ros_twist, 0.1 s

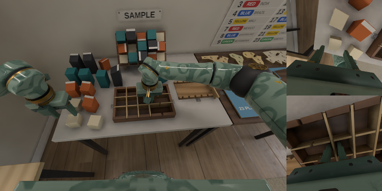R 484 -28 32, 0 1 -100, -8 100 1, 21. L 378 316 100, 0 1 -100, 14 -99 -1, 62. Base. Camera 170 0 527, 57 0 -82, -1 -100 0

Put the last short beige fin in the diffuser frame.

right_twist: {linear: {x: 0.002, y: -0.004, z: 0.116}, angular: {x: 0.00, y: 0.00, z: 0.00}}
right_gripper: {position: 0.021}
left_twist: {linear: {x: 0.000, y: 0.000, z: 0.000}, angular: {x: 0.00, y: 0.00, z: 0.00}}
left_gripper: {position: 0.062}
cmd_vel: {linear: {x: 0.000, y: 0.000}, angular: {z: 0.00}}
